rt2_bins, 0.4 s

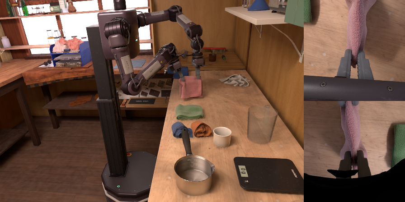R 410 -8 1027, 38 -3 -92, 19 -97 11, 9. L 507 13 1029, 3 -11 -99, -19 97 -12, 10. Base. Camera 404 -1392 1514, -13 90 -42, 99 11 -7

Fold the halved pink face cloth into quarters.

0 134 118 134 104 125 170 244 128 134 134 105 123 171 240 128 128 128
